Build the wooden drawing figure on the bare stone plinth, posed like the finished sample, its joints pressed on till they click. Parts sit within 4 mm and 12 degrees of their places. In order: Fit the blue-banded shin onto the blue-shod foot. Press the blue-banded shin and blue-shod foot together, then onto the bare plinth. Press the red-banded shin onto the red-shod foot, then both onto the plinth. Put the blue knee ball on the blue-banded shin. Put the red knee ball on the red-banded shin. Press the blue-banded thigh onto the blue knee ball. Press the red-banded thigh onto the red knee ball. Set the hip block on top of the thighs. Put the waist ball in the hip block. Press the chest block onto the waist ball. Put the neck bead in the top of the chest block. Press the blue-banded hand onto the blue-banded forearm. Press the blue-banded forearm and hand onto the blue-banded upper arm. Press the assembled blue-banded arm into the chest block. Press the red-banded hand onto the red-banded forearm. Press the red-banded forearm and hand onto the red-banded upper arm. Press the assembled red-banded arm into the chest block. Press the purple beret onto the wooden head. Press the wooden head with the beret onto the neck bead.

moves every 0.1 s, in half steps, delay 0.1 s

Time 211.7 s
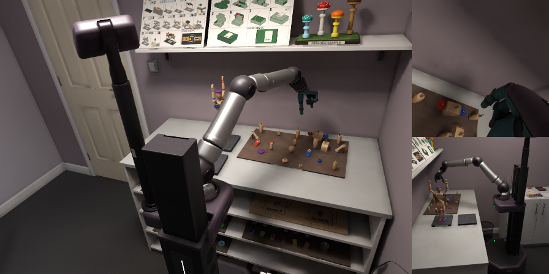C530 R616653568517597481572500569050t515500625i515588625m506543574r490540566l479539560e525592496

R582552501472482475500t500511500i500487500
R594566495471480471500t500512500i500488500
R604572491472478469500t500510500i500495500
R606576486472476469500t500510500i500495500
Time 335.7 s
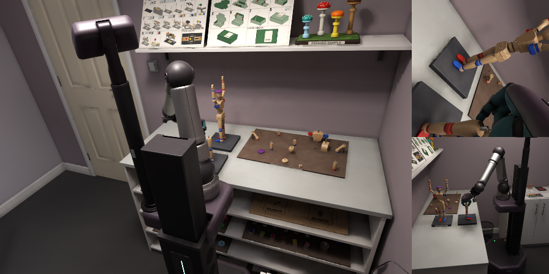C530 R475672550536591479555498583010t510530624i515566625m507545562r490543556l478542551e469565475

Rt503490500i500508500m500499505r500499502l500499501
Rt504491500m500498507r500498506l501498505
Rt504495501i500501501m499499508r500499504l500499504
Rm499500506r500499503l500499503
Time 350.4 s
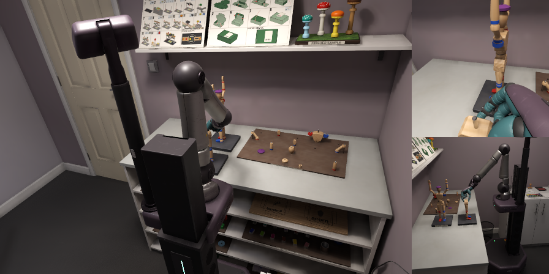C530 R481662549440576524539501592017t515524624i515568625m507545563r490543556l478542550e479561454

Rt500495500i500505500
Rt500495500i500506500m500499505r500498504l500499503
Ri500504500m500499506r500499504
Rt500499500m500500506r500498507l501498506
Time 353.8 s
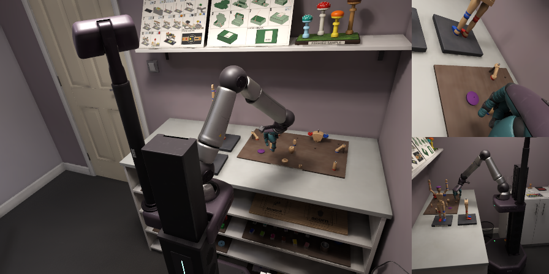C530 R568691538508600503463500593027t515518624i515575625m507544574r490541567l479539560e518578481

R591570484510470476500
R569560486509476481500
R543548490507484488500
R523538493504490493500
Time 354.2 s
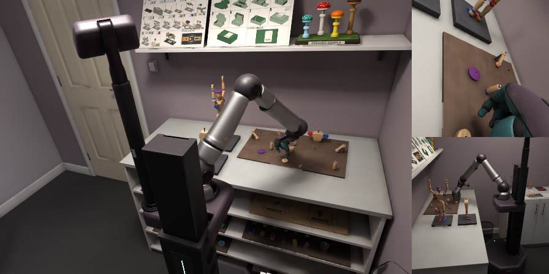C530 R579700536517598509452500588027t515518624i515575625m507544574r490541567l479539560e529586483

R511524495
hold
hold
hold
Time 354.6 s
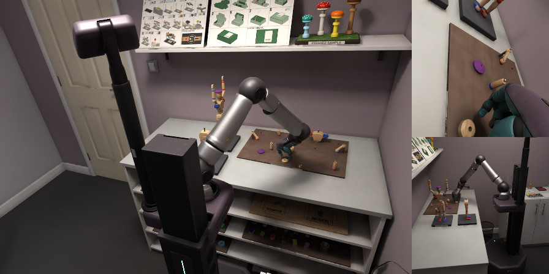C530 R580702536517598510451500587027t515518624i515575625m507544574r490541567l479539560e532589483

hold
hold
hold
R496498499
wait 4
R498510499
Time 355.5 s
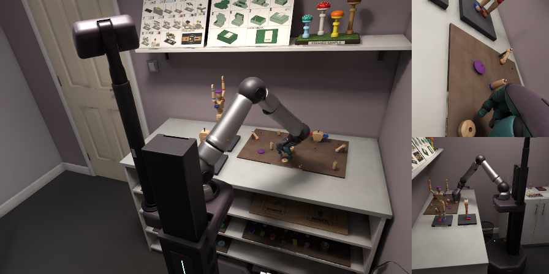C530 R580702536517598510451500587027t515518624i515575625m507544574r490541567l479539560e532588483

R498520499501498498500
R498530499e518516497
R499528498
R499520498
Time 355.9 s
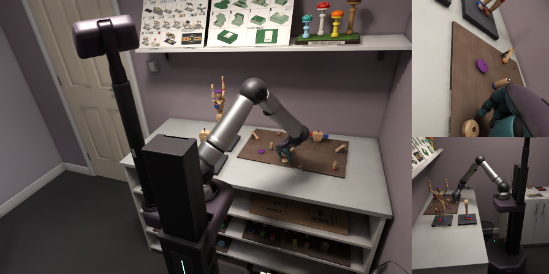C530 R580706536518598511450500587027t515518624i515575625m507544574r490541567l479539560e533590483

hold
hold
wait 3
R500500500t500505500i500495500
hold
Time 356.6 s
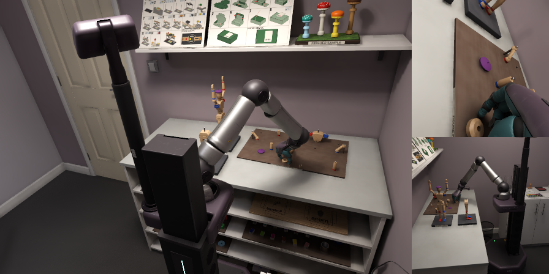C530 R580707536518598511450500587027t515518624i515575625m507544574r490541567l479539560e534591483

Ri500495500
R498500499t500504500i500495500
Ri500495500
Rt500503500i500495500
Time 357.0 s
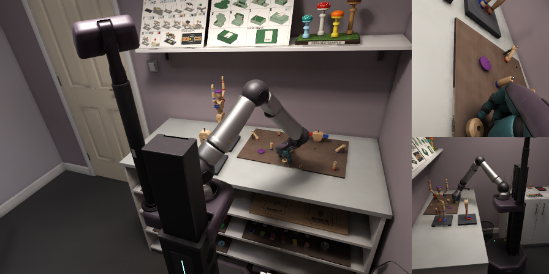C530 R580708536518598511450500587018t515523624i515569625m507544574r490541567l479539560e534591483

Rt500503500i500495500
Ri500496499r500500499
Rt501509498i502491497m500500498r500500497l500500498
Rt501516496i502485495m500500497
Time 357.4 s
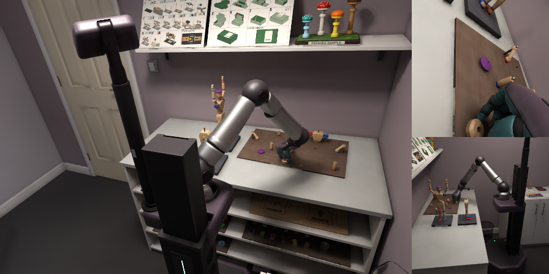C530 R580708536518598511450500587016t515524624i515566625m507544574r490541566l479539560e534591483

Rt501517495i502485495m500500497r500500497l501500497
Rt501517496i502485496m500500497r500500497
Ri503484496m500500497r500500497l501500498
Rm500500497r500500497l500500498
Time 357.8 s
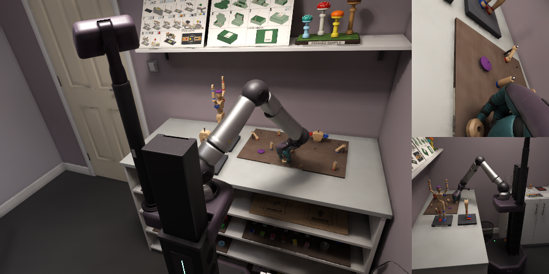C530 R580708536518598511450500587013t515526624i515565625m507544570r490541562l479539556e534591483

Rm500500497r500500497l500500498
hold
Rm500500497r500501497l500501498
R499496498
R499488498m500500497l500501498
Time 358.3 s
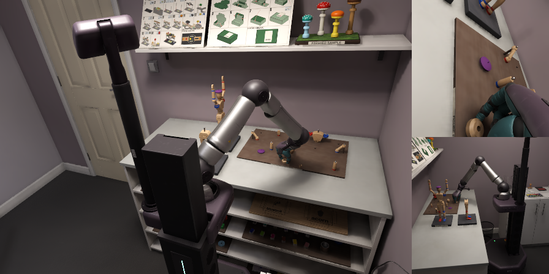C530 R580708536518598511450500587013t515526624i516565626m507544565r490541558l479540553e534591483

R496476499
R484460501500498500500m500501498r499501499l500501498
R463446502500496500500
R435432505502492499500
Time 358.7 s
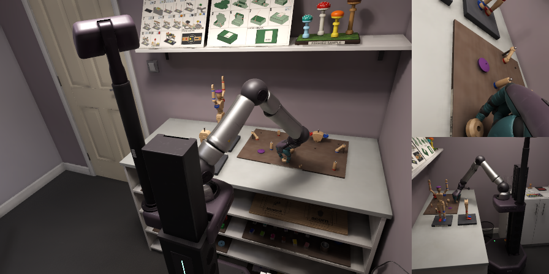C530 R579704536518598511450500586013t515527624i516565626m507545563r490542557l478541551e532588482

R408422506502488499500i502484495r500501499
R388418510502484499500
R376418511502482499500e409430468
R372420512502482499500
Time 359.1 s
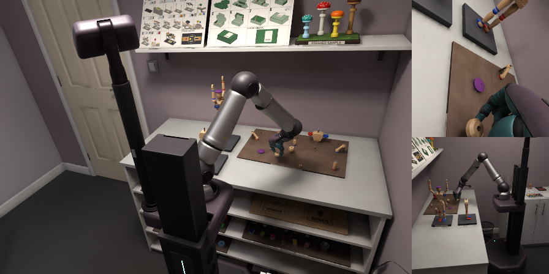C530 R564691538518597513443499583013t515527624i516565626m507545563r490543556l478542551e520578479

R368422514502482499500
R369422515500480500500
R368424518500480500500
R368424518500480500500
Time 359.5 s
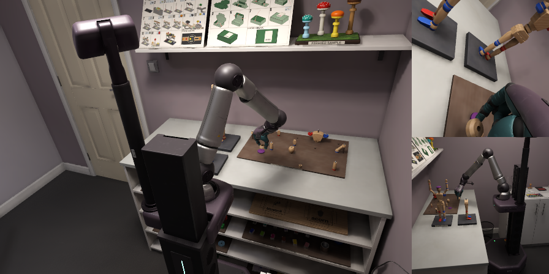C530 R546681539517597515437499577013t515527624i516565626m507545563r490543556l478542551e505569473

R368426518500480500500
R368426518501480502500
R368426520501480502500
R368428520499482502500
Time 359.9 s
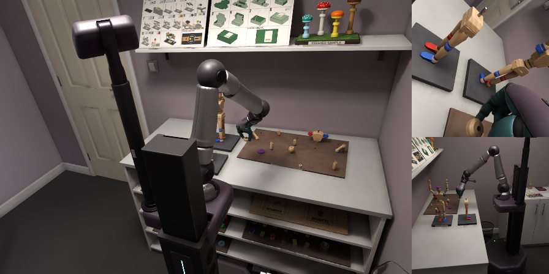C530 R526670542516597517429499570013t515527624i516565626m507545563r490543556l478542551e492564466

R368428518498482501500
R368430518498482501500t502515496
R368432518498482501500
R367436516499484502500
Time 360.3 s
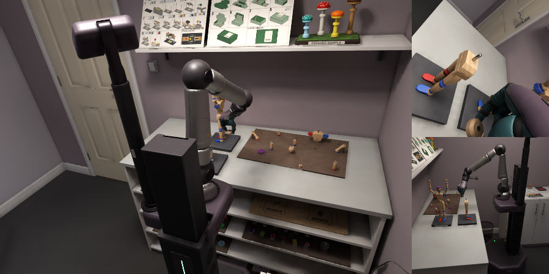C530 R504658545514597518422500562013t515527624i516565626m507545563r490543556l478542551e482562457

R372440517499486502500
R387452514499488502500
R407464511499490502500
R434482509498492501500
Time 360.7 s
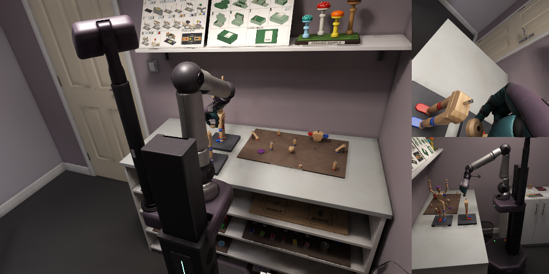C530 R486650548512598518418500557013t516526624i516565626m507545563r490543556l478542551e477561451

R456494507
R476500503
R488502501501498502500
hold
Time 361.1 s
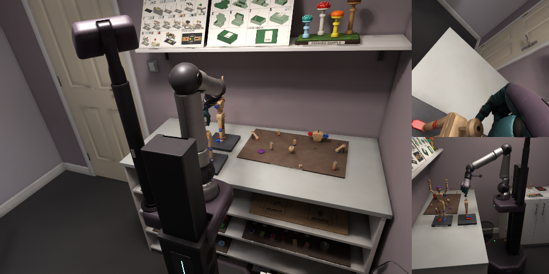C530 R480650548512598517417500555013t516526624i516565626m507545563r490543556l478542551e477561451

hold
hold
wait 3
R503500497
R505500496
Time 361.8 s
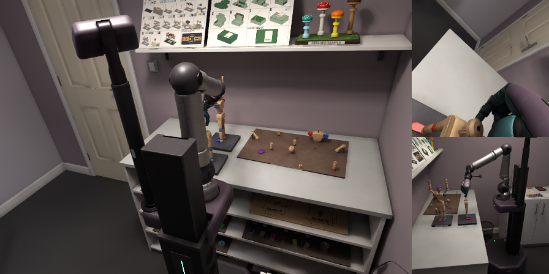C530 R480650549511598517416499555013t516526624i516565626m507545563r490543556l478542551e477561451

hold
hold
hold
hold
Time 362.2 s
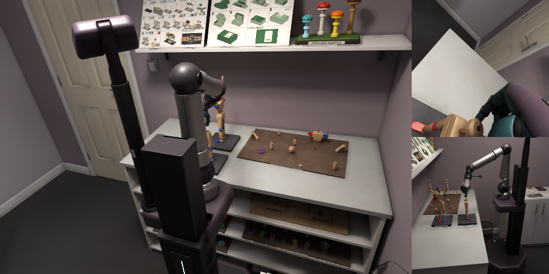C530 R480650548511598518416499555013t516526624i516565626m507545563r490543556l478542551e477561451

R499506498504500501500
R499512498507500502500
R499514498507500502500
R500514500
R500512500
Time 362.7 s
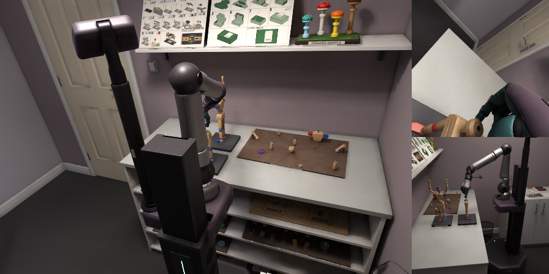C530 R480652549510597520416497555013t516526624i516565626m507545563r490543556l478542551e477561451

R502510499
R501506498
hold
hold
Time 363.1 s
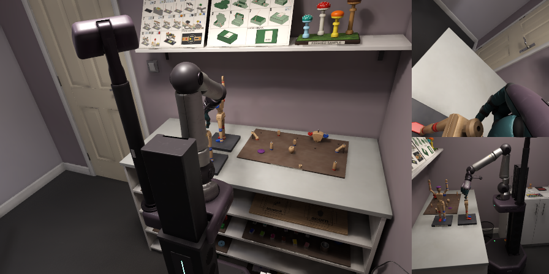C530 R480653549510597521416497555013t516526624i516565626m507545563r490543556l478542551e478561452

hold
R501504498
R501510498502500501500t503516496
R499516498
R501518498
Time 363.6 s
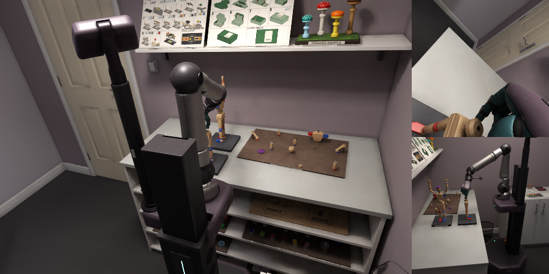C530 R480654549509597521416496555013t517527624i516565626m507545563r490543556l478542551e478561452

R501518498
R501518498
R501516498
R499512498t500512497i501488496
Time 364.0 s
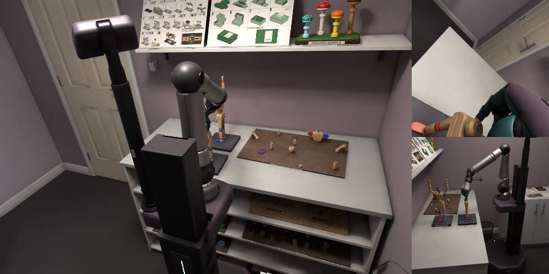C530 R480657549509597521416496555013t517527624i516565626m507545563r490543556l478542551e479561454

R499508498t500504499i500496499
Rt500499500i500501500
Rt500497500i501503500
Rt500495500i501505500
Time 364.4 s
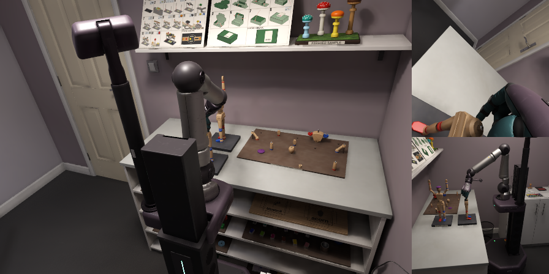C530 R480658549509597522416496555017t517524624i516568626m507545563r490543556l478542551e479561454

Rt499492500i500509500m500499505r500500503l500499504
Rt498495500i499506500m500499506r500499504l500499503
Rt499498500m500500506r500498507l501498506
Rm499500506r500499504l500500503
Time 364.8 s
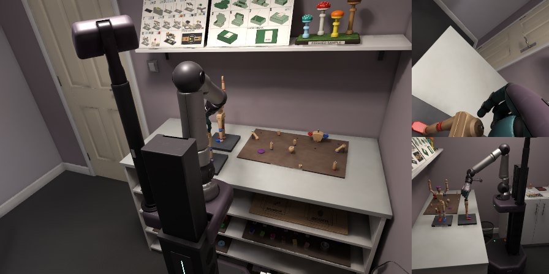C530 R480658549509597522416496555025t516519624i515574626m507544568r490541560l478540554e479561454

Rm499500505r500501503l500500503
Rt499500500m500499504r500500502l500500502
Rm500500502r500500502
Rm500500501
Rr500499501l501500501
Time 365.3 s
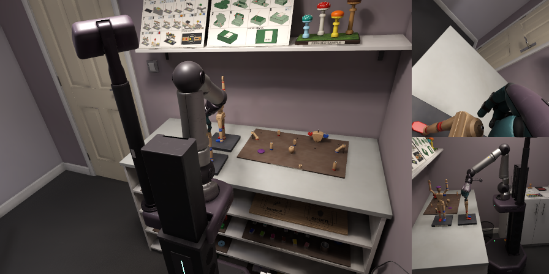C530 R480658549509597522416496555025t515519624i515575626m506544574r490541565l479540559e479561454

Rr500499501
R502496499
R506490500500502500500r500500501l500499501
R516480504500504500500
R533474507502510499500
R556472513502516499500
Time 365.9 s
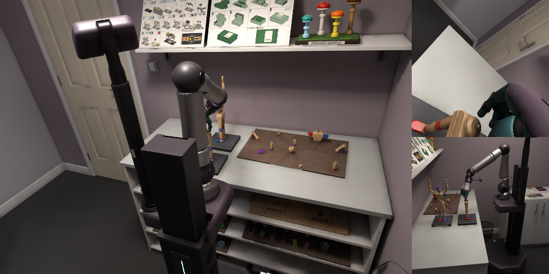C530 R482656549510597521417496556025t515519624i515575626m506544574r490540566l479539560e479561454

R586480516503526497500
R615490523505536496500t500499500i500501500
R634502523507542494500
R645510524507544494500
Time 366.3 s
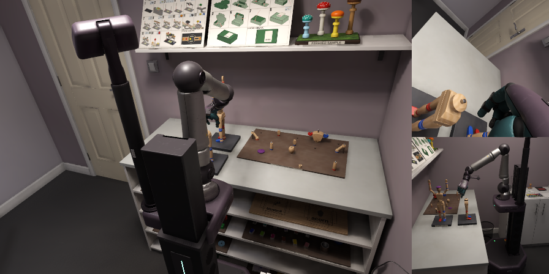C530 R496654553514597522427495568026t515518624i515575626m506544574r490540566l479539560e480562456

R648516521506544492500
R648520521505544490500
R648522521505544488500
R646524522505544488500e548510542
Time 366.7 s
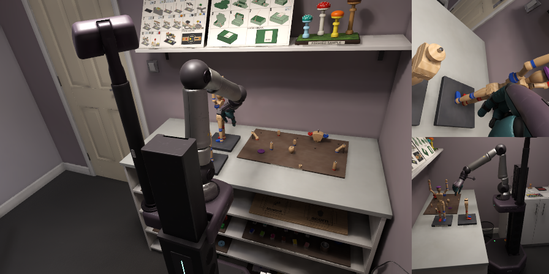C530 R519657557523595520444496583026t515518624i515576626m506544574r490540566l479539560e485562462

R646526522505542488500
R645528520506542486500
R645530520504542486500
R644532520504542484500
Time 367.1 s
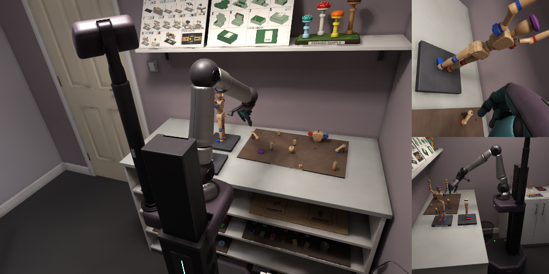C530 R541661561533593516464497593026t515518624i515576626m506544574r490541566l479539560e493565469

R644532522504540484500
R644532522504540484500
R644532522502540485500
R644532522501540483500
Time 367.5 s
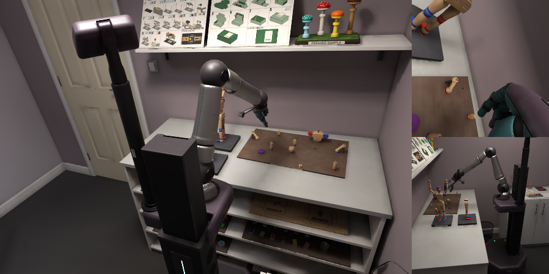C530 R563666565542590509484497599026t515518624i515576626m506544574r490541566l479539560e501569479

R643532525499538484500e546550578
R643532525499538482500
R643534527499536482500
R641534527498536480500
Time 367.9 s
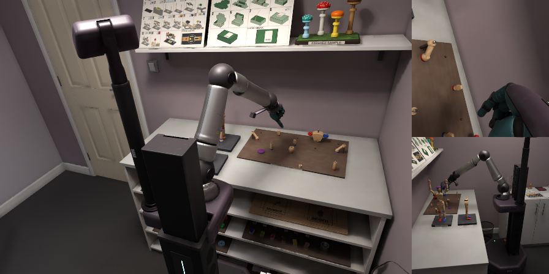C530 R585671569550586499504498600026t515518624i515576626m506544574r490541566l479539560e506577491

R643536527496536480500
R644536529494536481500
R642536529494536481500
R641536532494534479500e512656626
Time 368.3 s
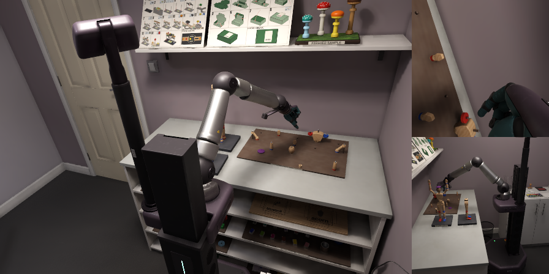C530 R611678573557581485525500597026t515518624i515576626m506544574r490541566l479539560e508593510

R637536533494534479500e522676610
R629538535492530479500e536690587
R608538533492526481500e545678560
R583538528492520486500e547656532
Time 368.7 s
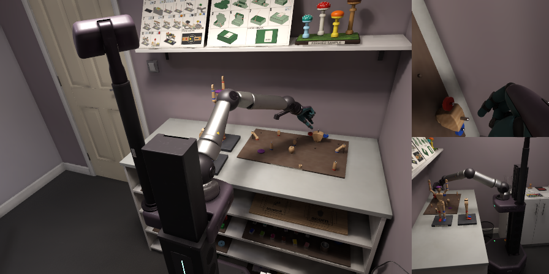C530 R629682577561575474539500592026t515518624i515576626m506544574r490541566l479539560e513619525

R554536520495514489500
R534532511
R517522508499504496500
R507512502
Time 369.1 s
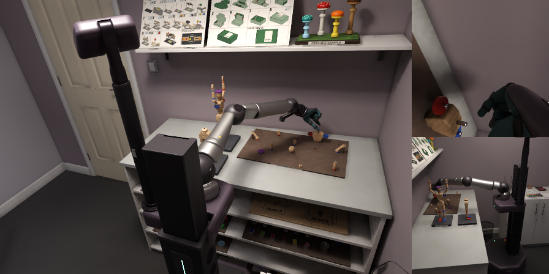C530 R636687580563571468545500589026t515518624i515576626m506544574r490541566l479539560e518633527

hold
hold
hold
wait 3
R497498497
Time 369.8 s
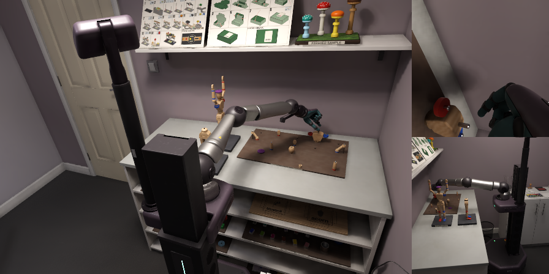C530 R636688580563571468545500589026t515518624i515576626m506544574r490541566l479539560e518634527

hold
hold
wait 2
R498510499
R498524499499500498500
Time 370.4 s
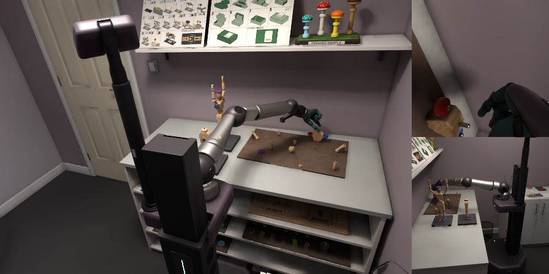C530 R636688580563571468545500589026t515518624i515576626m506544574r490541566l479539560e518634527

R498538499
R500546500
R499542498
R499536498
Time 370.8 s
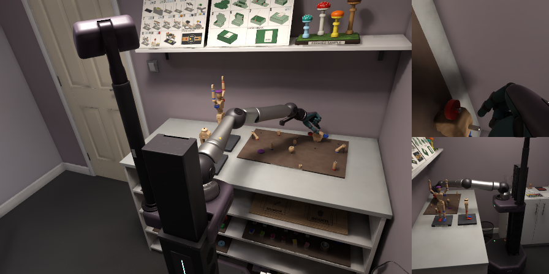C530 R636694580563571468545500589026t515518624i515576626m506544574r490541566l479539560e518638527

R499522498
hold
hold
Rt500505500i500495500
